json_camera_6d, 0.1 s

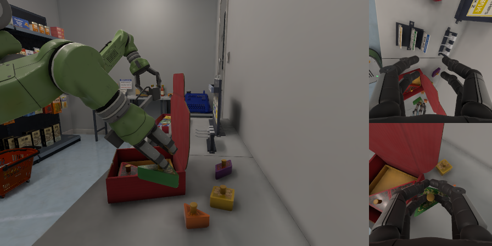R -45 75 458, 52 64 56, 61 18 -77, 0, tips 18 -7 146, 18 5 146, -18 14 146, -18 -14 146. L -148 -159 928, 51 85 9, 85 -52 6, 46, tips 18 31 146, 18 -31 146, -18 -31 146, -18 31 146. Base. Camera 1083, 1 -97 -23
{"right": {"position": [-0.045, 0.075, 0.458], "rotation": [0.595, -0.745, 0.301, 0.613, 0.178, -0.770], "gripper": 0.000, "thumb": [0.018, -0.007, 0.146], "index": [0.018, 0.005, 0.146], "middle": [-0.018, 0.014, 0.146], "ring": [-0.018, -0.014, 0.146]}, "left": {"position": [-0.148, -0.159, 0.928], "rotation": [-0.095, -0.047, 0.994, 0.852, -0.520, 0.057], "gripper": 0.046, "thumb": [0.018, 0.031, 0.146], "index": [0.018, -0.031, 0.146], "middle": [-0.018, -0.031, 0.146], "ring": [-0.018, 0.031, 0.146]}, "base": [0.000, 0.000, 0.000]}

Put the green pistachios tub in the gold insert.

{"right": {"position": [-0.067, 0.062, 0.508], "rotation": [0.619, -0.739, 0.265, 0.571, 0.191, -0.799], "gripper": 0.000, "thumb": [0.018, -0.005, 0.145], "index": [0.018, 0.002, 0.145], "middle": [-0.018, 0.009, 0.144], "ring": [-0.018, -0.009, 0.145]}, "left": {"position": [-0.147, -0.159, 0.928], "rotation": [-0.095, -0.047, 0.994, 0.852, -0.520, 0.057], "gripper": 0.046, "thumb": [0.018, 0.031, 0.146], "index": [0.018, -0.031, 0.147], "middle": [-0.018, -0.031, 0.147], "ring": [-0.018, 0.031, 0.147]}, "base": [0.000, 0.000, 0.000]}
